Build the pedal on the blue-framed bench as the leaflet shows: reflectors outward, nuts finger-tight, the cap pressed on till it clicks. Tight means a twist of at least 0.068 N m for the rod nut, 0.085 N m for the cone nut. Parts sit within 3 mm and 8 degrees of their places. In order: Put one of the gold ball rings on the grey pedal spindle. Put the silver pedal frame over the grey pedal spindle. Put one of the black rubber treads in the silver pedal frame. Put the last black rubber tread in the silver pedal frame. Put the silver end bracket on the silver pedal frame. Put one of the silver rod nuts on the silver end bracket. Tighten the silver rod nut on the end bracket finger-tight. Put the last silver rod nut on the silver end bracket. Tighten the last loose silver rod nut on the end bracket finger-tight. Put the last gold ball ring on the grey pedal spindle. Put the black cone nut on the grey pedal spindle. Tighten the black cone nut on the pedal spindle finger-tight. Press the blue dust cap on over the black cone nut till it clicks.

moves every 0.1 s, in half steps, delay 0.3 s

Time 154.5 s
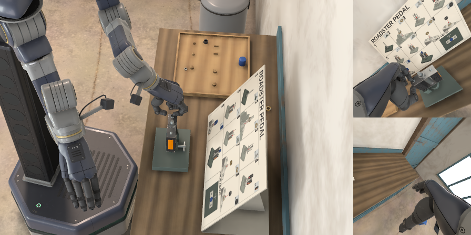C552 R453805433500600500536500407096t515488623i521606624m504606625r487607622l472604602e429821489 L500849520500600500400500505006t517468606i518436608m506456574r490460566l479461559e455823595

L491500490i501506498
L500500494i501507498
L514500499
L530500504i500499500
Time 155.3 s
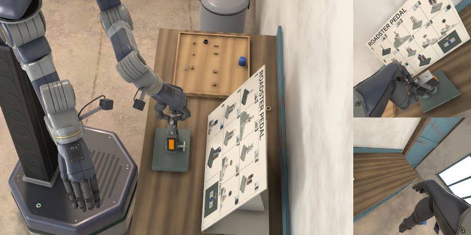C552 R452805433500600500536500407096t515488623i521606624m504606625r487607622l472604602e429821489 L504850517500600500400500506005t518468606i518439607m506456574r490460566l479461559e457820592

L501500518
L503502520t496499500
L507502524
L509502526t494498499
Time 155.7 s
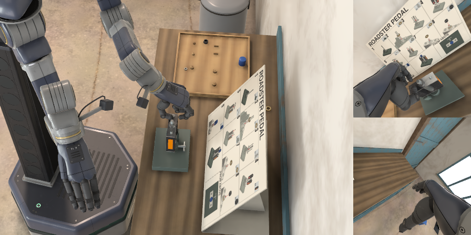C552 R452805432500600500536500407096t515488623i521606624m504606625r487607622l472604602e429821489 L504850518500600500400500506006t521468607i518438608m506456574r490460566l479461559e457821593

L507502522t494497498
L499500512t497497498
L486500497t501499500
L479498483t502500500
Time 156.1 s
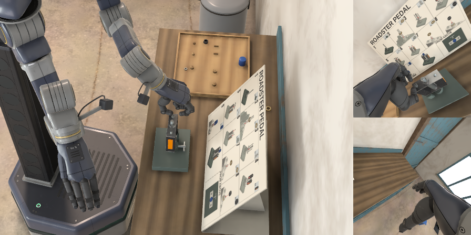C552 R452805433500600500536500407096t515488623i521606624m504606625r487607622l472604602e429821489 L505850522500600500400500506006t517469607i518438608m506456574r490460566l479461559e457822595

L483496483
L492498492t501501500
hold
hold
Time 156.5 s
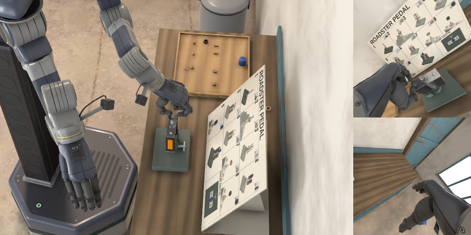C552 R452805433500600500536500407096t515488623i521606624m504606625r487607622l472604602e429821489 L503850520500600500400500506005t517467606i518438608m506456574r490460566l479461559e456822595

L498498504
L492498508
L485498517
L483498515
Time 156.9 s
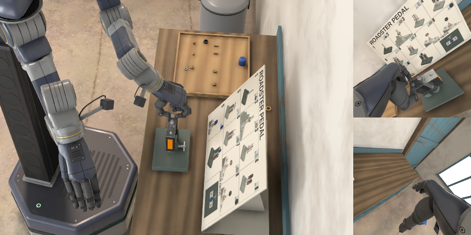C552 R452805433500600500536500407096t515488623i521606624m504606625r487607622l472604602e429821489 L502850519500600500400500506006t517468606i518438608m506456574r490460566l479461559e456822594

L486500505
L492500494
L495498490
L495498486i500502499
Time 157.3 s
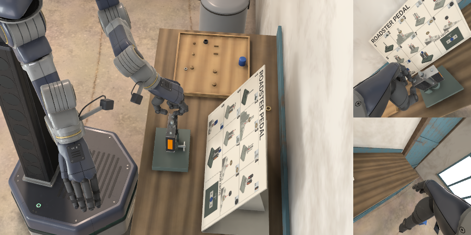C552 R452805433500600500536500407096t515488623i521606624m504606625r487607622l472604602e429821489 L500850521500600500400500506006t517468606i518437608m506456574r490460566l479461559e455823596

L493500484
L491500484
L487500487i500505498
L491500490i501506498
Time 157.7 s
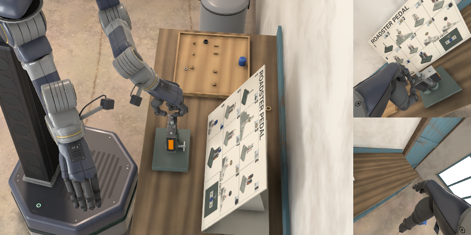C552 R453805433500600500536500407096t515488623i521606624m504606625r487607622l472604602e429821489 L500850519500600500400500505007t517468606i517435609m506456574r490460566l479461559e455822594

L500502496i501507497
L514500499i500503499
L530500502i500499500
L532500506
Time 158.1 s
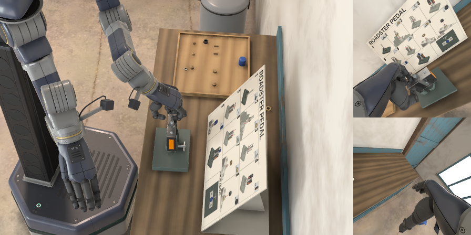C552 R452805433500600500536500407096t515488623i521606624m504606625r487607622l472604602e429821489 L499850516500600500400500506006t517468606i518439607m506456574r490460566l479461559e456821592

L519498511
L505498514i499499501
L501500516i500499501
L501500518
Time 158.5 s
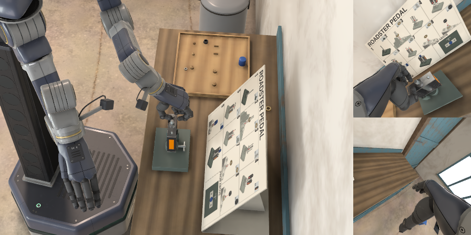C552 R452805433500600500536500407096t515488623i521606624m504606625r487607622l472604602e429821489 L504850517500600500400500506006t517469606i518439607m506456574r490460566l479461559e457820592

L503500522t497499500
L505502524
L509502524t494497499
L507500516
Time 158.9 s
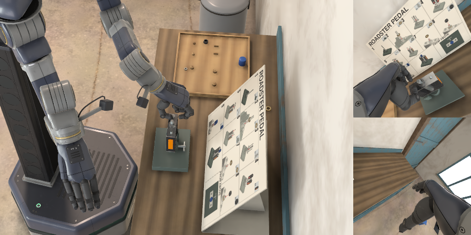C552 R452805432500600500536500407096t515488623i521606624m504606625r487607622l472604602e429821489 L504849518500600500400500506007t521470607i518438608m506456574r490460566l479461559e457821594

L496500508t498497498
L480498503t501500500
L466496502
L466498500
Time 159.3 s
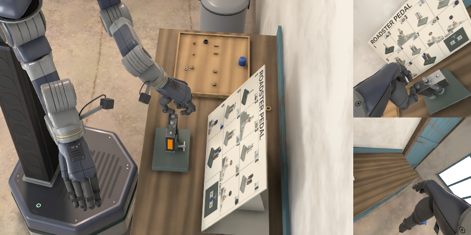C552 R453805433500600500536500407096t515488623i521606624m504606625r487607622l472604602e429821489 L505850522500600500400500505005t516467606i518438608m506456574r490460566l479461559e456823596

L480498495t501501500
L491498490
L497500488
L497498486
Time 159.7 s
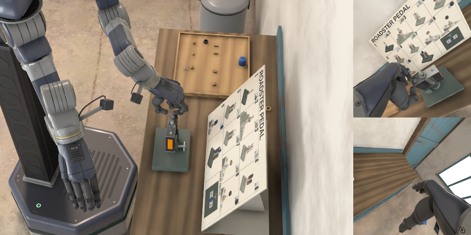C552 R452805433500600500536500407096t515488623i521606624m504606625r487607622l472604602e429821489 L499850521500600500400500505006t517468607i518438608m506456574r490460566l479461559e454823596

L493498484i500503499
L489500487i500504498
L487500489
L491502490i501506498
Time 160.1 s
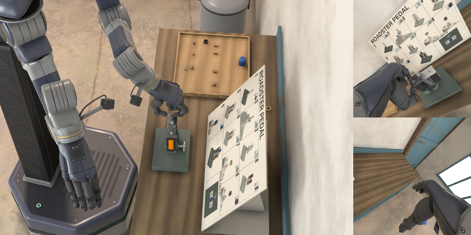C552 R453805433500600500536500407096t515488623i521606624m504606625r487607622l472604602e429821489 L500849519500600500400500505008t517468606i517435609m506456574r490460566l479461559e455822594

L500502494i501507497
L516498499i500503499
L530498502i500499500
L530500506i500498501
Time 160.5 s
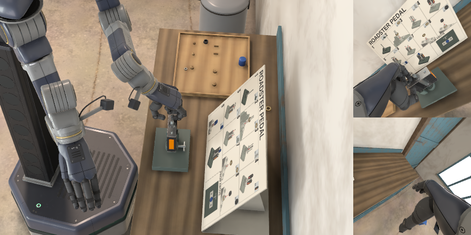C552 R452805433500600500536500407096t515488623i521606624m504606625r487607622l472604602e429821489 L499850516500600500400500506006t517468606i518439608m506456574r490460566l479461559e455821592

L519500511
L507500514
L501500516
L501500518t498499500
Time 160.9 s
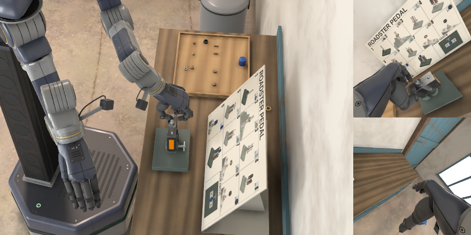C552 R452805433500600500536500407096t515488623i521606624m504606625r487607622l472604602e429821489 L504850517499600500400499506006t518469607i518438608m506456574r490460566l479461559e457820592

L503500522
L505502524t495498499
L509502524t494497498
L507502518t494496498
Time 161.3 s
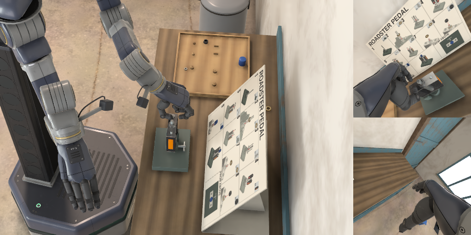C552 R452805432500600500536500407096t515488623i521606624m504606625r487607622l472604602e429821489 L504850518500600500400500506007t522470607i518438608m506456574r490460566l479461559e457821593

L499500512t497496498
L482498505t500499500
L466496500t502501500
L466498498
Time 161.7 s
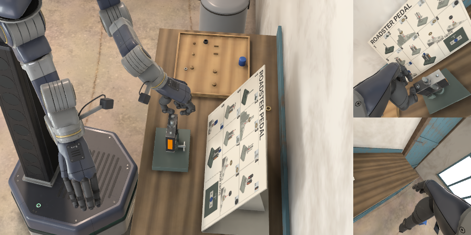C552 R452805433500600500536500407096t515488623i521606624m504606625r487607622l472604602e429821489 L505850522500600500400500506005t515467606i518438608m506456574r490460566l479461559e456822595

L478498495t502501500
L492498492
L497500490
L497500484
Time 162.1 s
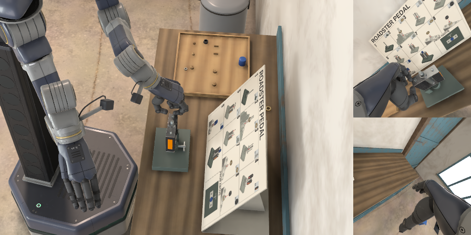C552 R452805433500600500536500407096t515488623i521606624m504606625r487607622l472604602e429821489 L499850521500600500400500506006t517468606i518437608m506456574r490460566l479461559e454823596

L495500480i500502500
L491500480
L487500485
L492502492i501505498
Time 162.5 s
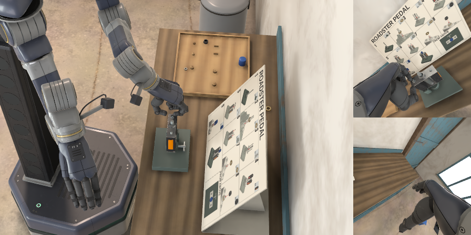C552 R453805433500600500536500407096t515488623i521606624m504606625r487607622l472604602e429821489 L500850519500600500400500505007t518468606i517435609m506456574r490460566l479461559e455822594

L500500496i501506497
L516498501i500501499
L530500504
L530500506i500499501
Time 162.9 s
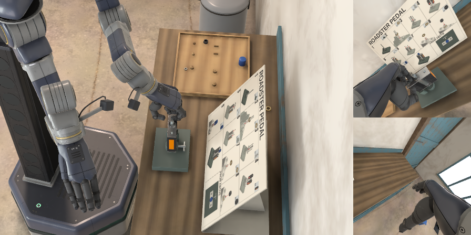C552 R452805432500600500536500407096t515488623i521606624m504606625r487607622l472604602e429821489 L499850516500600500400500506006t518468606i518439608m506456574r490460566l479461559e455821592

L519500509
L507500512
L501500516
L501500518t498499500
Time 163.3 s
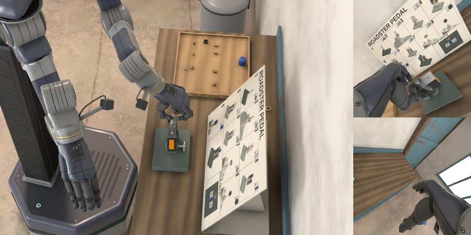C552 R452805433500600500536500407096t515488623i521606624m504606625r487607622l472604602e429821489 L504850517499600500400499506006t518468606i518439608m506456574r490460566l479461559e457821592

L503500522
L505502524t495499500
L507502526t493498500
L505502526t492498499
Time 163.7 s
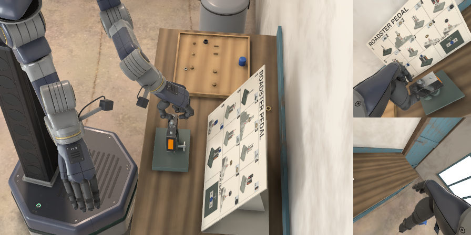C552 R452805432500600500536500407096t515488623i521606624m504606625r487607622l472604602e429821489 L504850518500600500400500506006t522469607i518438608m506456574r490460566l479461559e457821593

L499504524t491496498
L492502506t495496498
L483500485t500499500
L481498479t502501500
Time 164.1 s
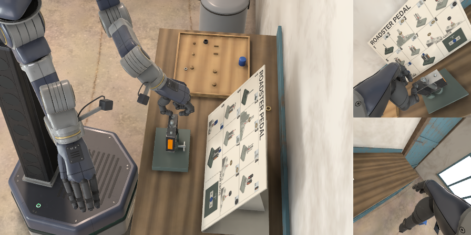C552 R452805433500600500536500407096t515488623i521606624m504606625r487607622l472604602e429821489 L505850522500600500400500505006t516468607i518438608m506456574r490460566l479461559e456823596

Lt503501500
hold
hold
hold
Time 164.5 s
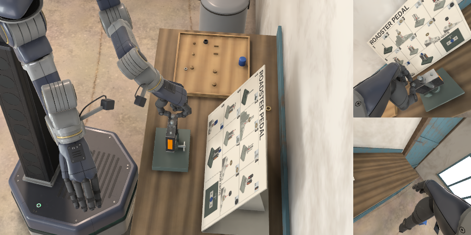C552 R452805432500600500536500407096t515488623i521606624m504606625r487607622l472604602e429821489 L502850519500600500400500506005t517468606i518438608m506456574r490460566l479461559e456822594

hold
L491498511
L481498517
L482498509
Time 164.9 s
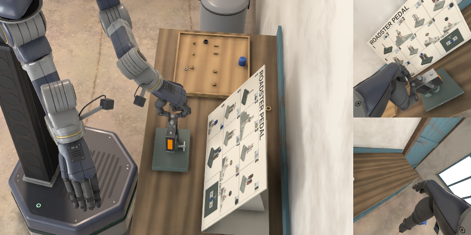C552 R452805433500600500536500407096t515488623i521606624m504606625r487607622l472604602e429821489 L502850519500600500400500506005t517468606i518438608m506456574r490460566l479461559e456822594

L488500499
L493500490
L495500486i500502499
L495498484
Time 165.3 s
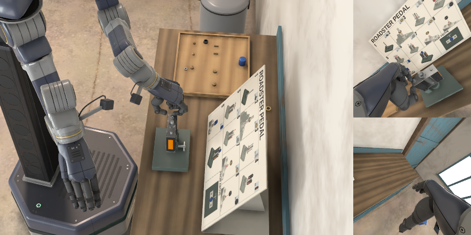C552 R452805433500600500536500407096t515488623i521606624m504606625r487607622l472604602e429821489 L500850521500600500400500505006t517468606i518437609m506456574r490460566l479461559e454823596

L491500484
L489500487i501505498
L487500489
L496500492i501507497
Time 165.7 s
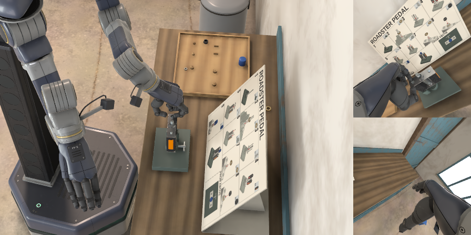C552 R453805433500600500536500407096t515488623i521606624m504606625r487607622l472604602e429821489 L500849519500600500400500505007t517468606i517435609m506456574r490460566l479461559e455822594

L508500496i500504498e512494495
L524500501i500499500e516494499
L532500506
L525500509i500498501
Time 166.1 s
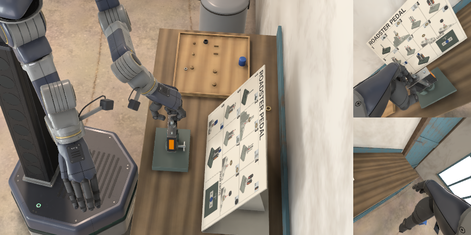C552 R452805433500600500536500407096t515488623i521606624m504606625r487607622l472604602e429821489 L499850516500600500400500506005t517468606i518440607m506456574r490460566l479461559e456821591

L511500511
L501498514
L499500516
L501502518
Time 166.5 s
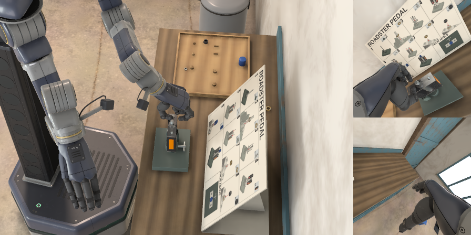C552 R452805433500600500536500407096t515488623i521606624m504606625r487607622l472604602e429821489 L505850517500600500400500506006t518468606i518438607m506456574r490460566l479461559e458820592

L503502522
L505502524t495500500
L507502524t493500500
L501502524
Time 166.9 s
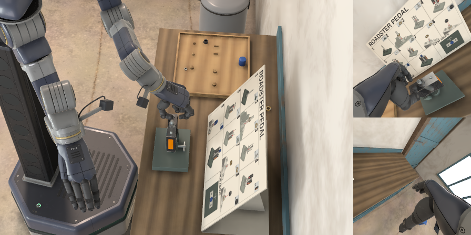C552 R452805432500600500536500407096t515488623i521606624m504606625r487607622l472604602e429821489 L505850518500600500400500506006t522468606i518438608m506456574r490460566l479461559e458821593

L491504525
L477504521t490499499
L467502516t489500499
L472498502
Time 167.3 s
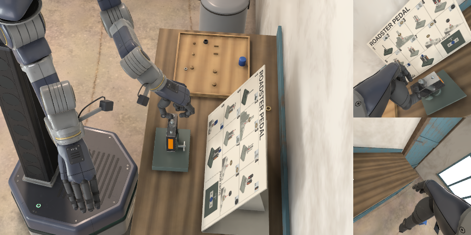C552 R452806432500600500536500407096t515488623i521606624m504606625r487607622l472604602e429821489 L504849519500600499400500506005t525467607i518438608m506456574r490460566l479461559e457822595

L485498491t501500500
L495500486
L497500486
L495500482t501500500i500501500
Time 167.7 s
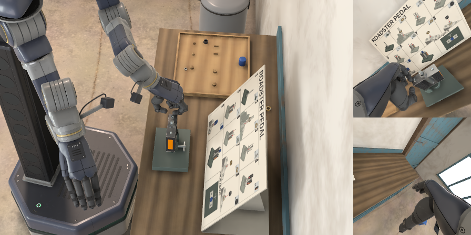C552 R453805434500600500536500407096t515488623i521606624m504606625r487607622l472604602e429821489 L500850522500600500400500505005t514467606i518438608m506456574r490460566l479461559e455823596

L491500478
L489500483i501504499
L487500489
L494500494i501506498
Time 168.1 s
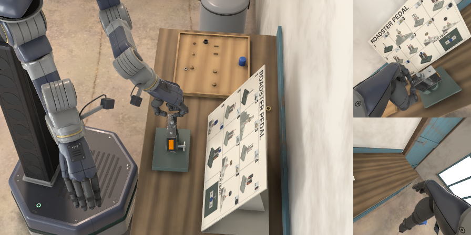C552 R453805433500600500536500407096t515488623i521606624m504606625r487607622l472604602e429821489 L500849518500600500400500505007t517468606i517435609m506456574r490460566l479461559e456822593

L510498499i500502499
L526498503i499500500
L532500504
L524500507i500499500
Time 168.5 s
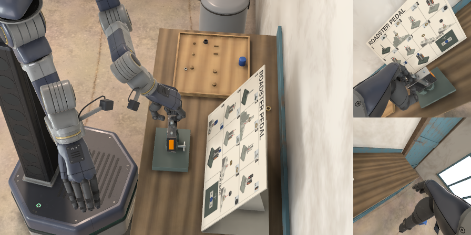C552 R452805433500600500536500407096t515488623i521606624m504606625r487607622l472604602e429821489 L499850516500600500400500506005t517468606i518439607m506456574r490460566l479461559e456821592

L511500511
L501500514
L499500516
L501500520
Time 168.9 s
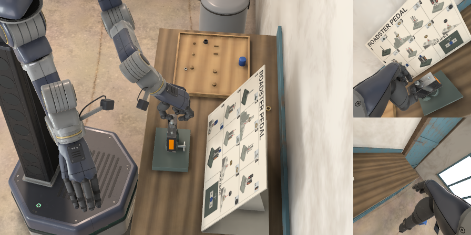C552 R452805433500600500536500407096t515488623i521606624m504606625r487607622l472604602e429821489 L505850517500600500400500506005t517468606i518439608m506456574r490460566l479461559e458820592

L503500522
L505502524t495500500
L505502524t493500500
L499502524
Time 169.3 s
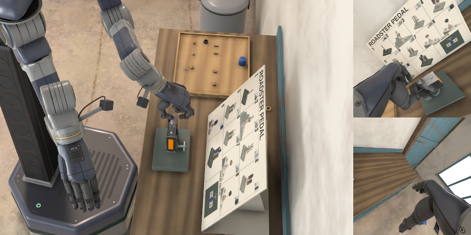C552 R452805432500600500536500407096t515488623i521606624m504606625r487607622l472604602e429821489 L505850518500600500400500506006t523468606i518438607m506456574r490460566l479461559e457821594

L491504525
L477502521t490500499
L467502516t489501499
L474500507t489501499
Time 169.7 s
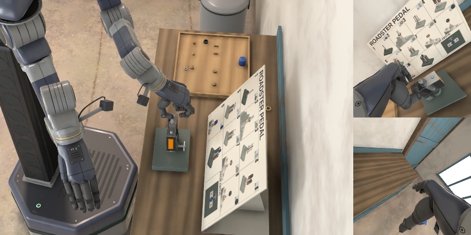C552 R452806432500600500536500407096t515488623i521606624m504606625r487607622l472604602e429821489 L505849519500600499400500506005t525468607i518438608m506456574r490460566l479461559e457822595

L484498493t499500500
L493500486t503500501
L497500486
L497498480
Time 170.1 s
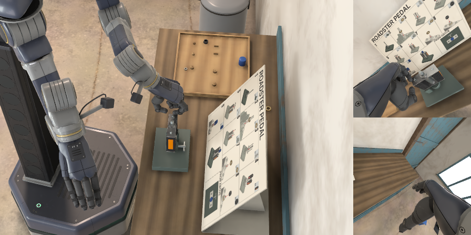C552 R452805434500600500536500407096t515488623i521606624m504606625r487607622l472604602e429821489 L500850522500600500400500505005t513468606i518438608m506456574r490460566l479461559e455823596

L495498476t501500500i500500501
L490498470
L490500468
L496504470
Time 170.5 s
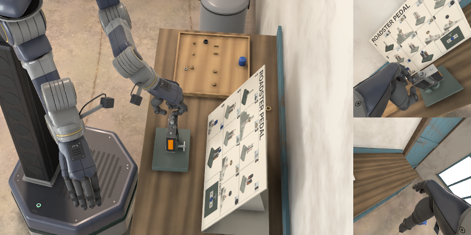C552 R452805434500600500536500407096t515488623i521606624m504606625r487607622l472604602e429821489 L500850521500600501400500504005t517468607i518438607m506456574r490460566l479461559e455822594

L503506476
L509508487
L514506499
L511502509
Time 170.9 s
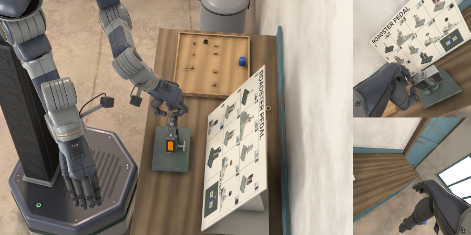C552 R452805434500600500536500407096t515488623i521606624m504606625r487607622l472604602e429821489 L500849519500600500400500504005t517468607i518438607m506456574r490460566l479461559e456821592

hold
hold
hold
hold
